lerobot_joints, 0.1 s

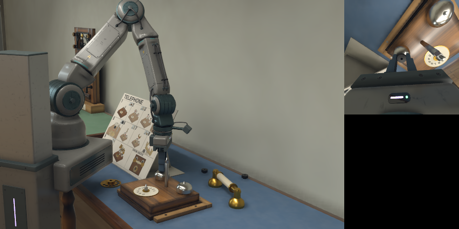R joints 29 39 -45 137 66 29 130, 186 -315 91, 0 -1 -100, -98 -17 0, 24. Torso joints 565. Base. Camera -1119 -805 606, 92 32 -23, 34 -94 2
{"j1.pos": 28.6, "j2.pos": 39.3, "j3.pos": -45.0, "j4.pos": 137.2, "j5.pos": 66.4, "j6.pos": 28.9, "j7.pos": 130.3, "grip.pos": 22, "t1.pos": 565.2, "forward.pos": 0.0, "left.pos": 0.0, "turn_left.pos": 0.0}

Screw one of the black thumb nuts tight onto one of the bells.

{"j1.pos": 28.3, "j2.pos": 39.5, "j3.pos": -45.3, "j4.pos": 137.2, "j5.pos": 66.7, "j6.pos": 29.1, "j7.pos": 131.6, "grip.pos": 12, "t1.pos": 565.3, "forward.pos": 0.2, "left.pos": 0.0, "turn_left.pos": 0.0}
